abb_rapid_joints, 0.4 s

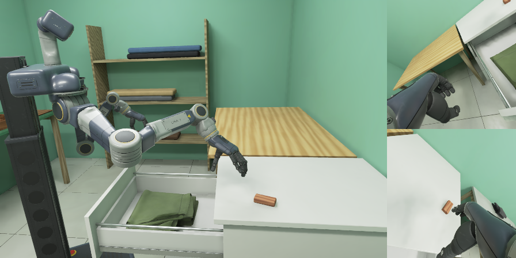R joints 57 73 -79 77 34 -82 60, 580 -448 304, -5 -11 -99, 72 -70 4, 96, tips 15 -13 123, 21 106 124, 4 106 125, -13 107 122, -28 101 104. L joints 50 8 -49 135 15 -100 -5, 382 174 303, 5 -1 -100, -97 25 -5, 31, tips 15 -24 124, 21 -70 125, 4 -70 125, -13 -71 122, -28 -73 109. Torso joints 539. Base. Camera 132 -1206 747, 37 88 -30, 92 -39 -4
T_ROB_R: MoveAbsJ [57.4,73.3,-79.1,77.0,34.1,-82.1,59.7], vmax, fine, tool0;
T_ROB_R: g_MoveTo 96.0;
T_ROB_R: Set_thumb [14.8,-12.6,122.8];
T_ROB_R: Set_index [21.3,105.6,124.2];
T_ROB_R: Set_middle [4.1,105.9,125.2];
T_ROB_R: Set_ring [-12.6,107.0,121.6];
T_ROB_R: Set_little [-27.7,101.5,103.8];
T_ROB_L: MoveAbsJ [50.0,8.3,-49.0,135.2,15.2,-100.3,-5.4], vmax, fine, tool0;
T_ROB_L: g_MoveTo 31.1;
T_ROB_L: Set_thumb [15.1,-23.7,124.3];
T_ROB_L: Set_index [20.9,-69.8,125.4];
T_ROB_L: Set_middle [3.6,-69.9,125.1];
T_ROB_L: Set_ring [-12.6,-70.7,121.6];
T_ROB_L: Set_little [-27.7,-72.6,109.1];
Set_torso [538.8];
Set_base [0.0,0.0,0.0];

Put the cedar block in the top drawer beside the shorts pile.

T_ROB_R: MoveAbsJ [48.3,75.7,-77.2,53.0,35.0,-73.2,54.9], vmax, fine, tool0;
T_ROB_R: Set_thumb [14.8,-12.7,123.1];
T_ROB_R: Set_index [21.2,105.9,124.4];
T_ROB_R: Set_middle [4.1,106.0,125.2];
T_ROB_R: Set_ring [-12.6,106.7,122.1];
T_ROB_R: Set_little [-28.2,104.1,102.2];
T_ROB_L: MoveAbsJ [50.1,8.2,-49.0,135.2,15.1,-100.3,-5.5], vmax, fine, tool0;
T_ROB_L: Set_thumb [15.0,-23.6,124.3];
T_ROB_L: Set_middle [4.4,-70.6,125.4];
T_ROB_L: Set_ring [-12.6,-71.1,121.6];
T_ROB_L: Set_little [-27.4,-72.9,109.1];
Set_base [-0.1,0.0,0.0];
